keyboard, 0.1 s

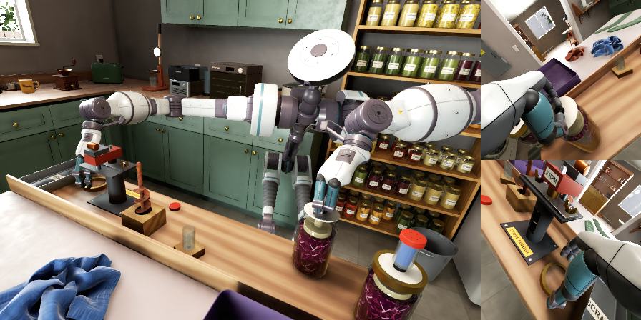R -515 483 842, 1 100 -1, 1 -1 -100, 102, tips 21 -3 154, 30 119 155, 6 119 155. L 222 349 496, -8 99 -11, 57 13 81, 7, tips 24 -38 133, 27 -74 135, 9 -55 79. Camera 532, 3 41 91, 100 -7 0

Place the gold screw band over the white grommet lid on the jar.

L> d1 f3 x7
